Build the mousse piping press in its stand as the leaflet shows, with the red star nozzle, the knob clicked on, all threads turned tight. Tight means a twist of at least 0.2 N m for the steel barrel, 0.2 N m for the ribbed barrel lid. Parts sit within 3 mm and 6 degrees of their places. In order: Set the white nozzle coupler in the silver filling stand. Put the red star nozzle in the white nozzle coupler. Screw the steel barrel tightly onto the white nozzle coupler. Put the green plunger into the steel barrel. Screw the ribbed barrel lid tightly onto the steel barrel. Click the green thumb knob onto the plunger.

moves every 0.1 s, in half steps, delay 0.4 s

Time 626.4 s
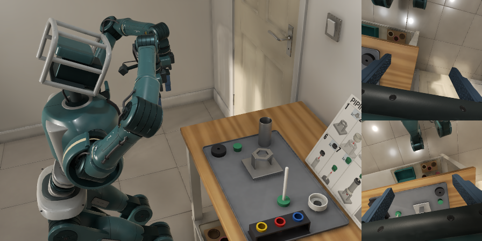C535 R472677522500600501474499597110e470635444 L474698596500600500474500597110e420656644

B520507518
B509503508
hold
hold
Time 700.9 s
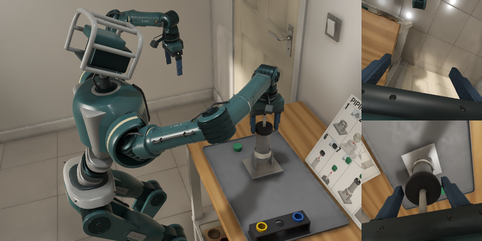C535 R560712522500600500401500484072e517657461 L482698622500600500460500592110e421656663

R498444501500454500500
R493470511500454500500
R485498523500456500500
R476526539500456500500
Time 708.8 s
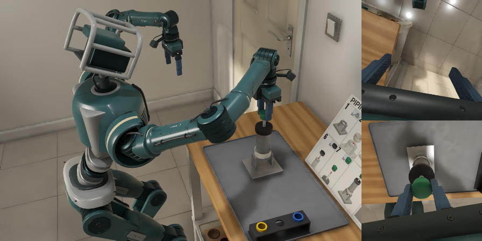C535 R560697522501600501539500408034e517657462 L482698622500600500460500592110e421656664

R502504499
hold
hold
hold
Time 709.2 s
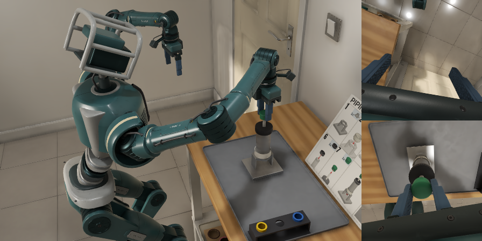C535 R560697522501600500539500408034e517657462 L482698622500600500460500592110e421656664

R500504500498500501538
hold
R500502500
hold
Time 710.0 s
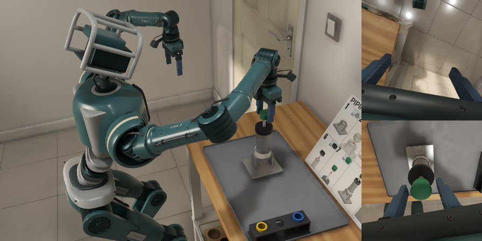C535 R561697522500600499539499408058e517657462 L482698622500600500460500592110e421656664

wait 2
R500496500
R500482500e494488505
R497464500e491480508
R487450498
R475444492
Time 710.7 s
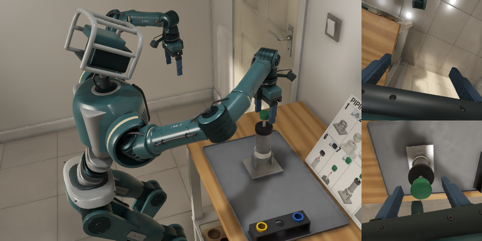C535 R560697522500600500539499408072e517657463 L482698622500600500460500592110e421656664

R453450488
R433456481
R417468477501500502500
R410476475
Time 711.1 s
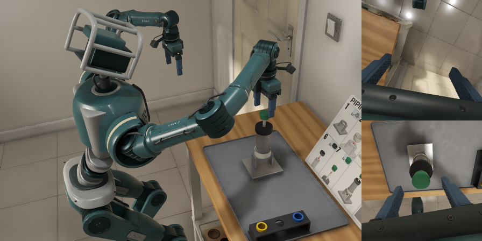C535 R559689522500600500539499408072e516654464 L482698622500600500460500592110e421656663

R413486475
R425492477e473500462
R456496488
hold
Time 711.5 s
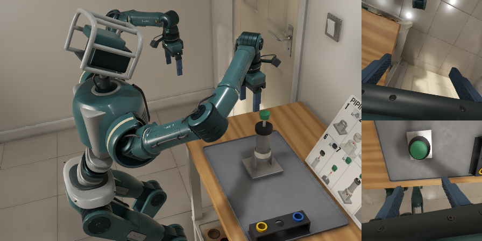C535 R544681518501600500539500408072e511651457 L482698622500600500460500592110e421656663

hold
R500502500
hold
hold
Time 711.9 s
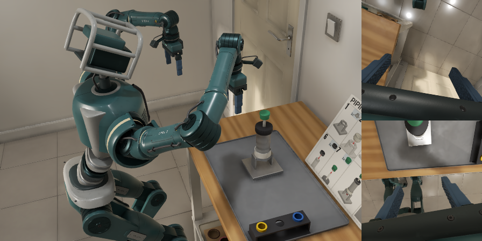C535 R532679514501600500539500408072e505652449 L482698622500600500460500592110e421656664

hold
hold
hold
hold
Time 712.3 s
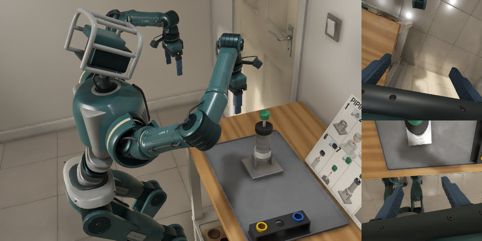C535 R531679514500600500539500408072e505652449 L482698622500600500460500592110e421656664

hold
hold
hold
hold
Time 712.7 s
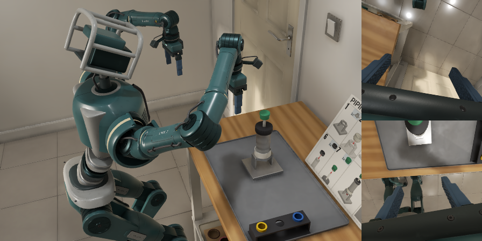C535 R532679514500600500539500408072e505652449 L482698622500600500460500592110e421656664

hold
hold
hold
hold
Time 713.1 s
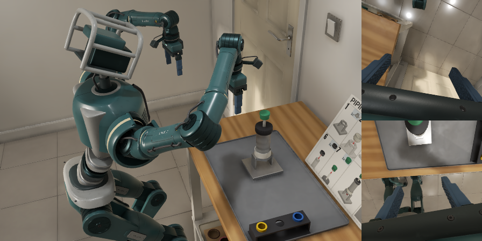C535 R532679514500600500539500408072e506652449 L482698622500600500460500592110e421656664

done
